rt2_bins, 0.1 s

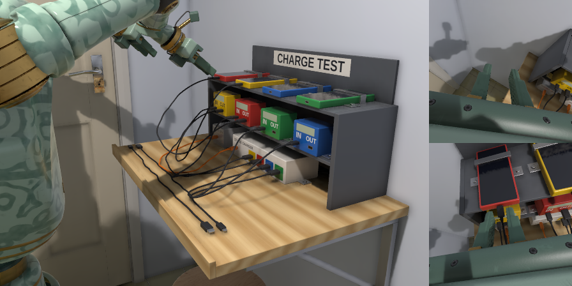R 591 147 231, 77 0 -64, 0 -100 0, 20. L 483 355 273, 72 27 -64, 35 -94 0, 30. Base. Camera 101 -855 372, 43 85 -30, 89 -45 -1

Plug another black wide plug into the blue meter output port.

0 112 119 133 128 128 120 201 121 125 128 128 128 140 185 128 128 128
